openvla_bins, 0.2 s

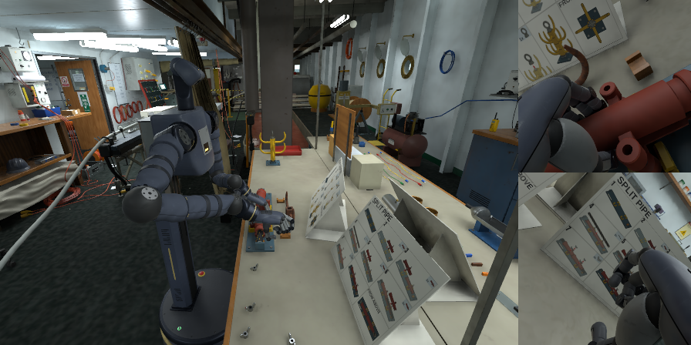R 88 236 906, 42 88 22, 91 -41 -9, 28, tips 16 17 107, 16 77 107, 6 44 74, -10 40 66, -22 39 60. L 8 225 1206, 11 96 27, -99 10 4, 27, tips 13 -25 123, 20 -70 125, 5 -64 123, -13 -66 121, -28 -78 109. Base. Camera 708, -3 -93 -37

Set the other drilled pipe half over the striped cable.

128 128 128 128 128 128 76 128 128 128 128 128 128 128 128 128 128 128 128 128 128 128 128 128 128 128 128 128 152 129 141 128 128 115 128 128 112 129 128 115 128 128 121 128 128 128 128
